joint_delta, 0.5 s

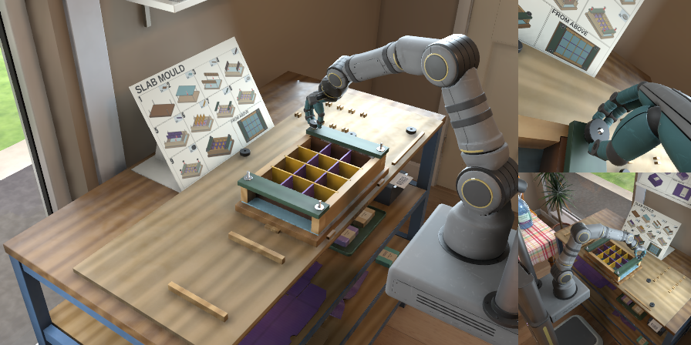R joints 8 24 -8 97 -16 25 29, 564 -149 115, 0 0 -100, 86 -51 0, 19, tips 7 23 104, 21 54 104, 6 55 105. Torso joints 542. Base. Camera -132 1048 879, 49 -67 -56, -81 -59 -1

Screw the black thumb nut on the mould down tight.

R287600306385418726963484t512534484i497484494m498483492 B500500500
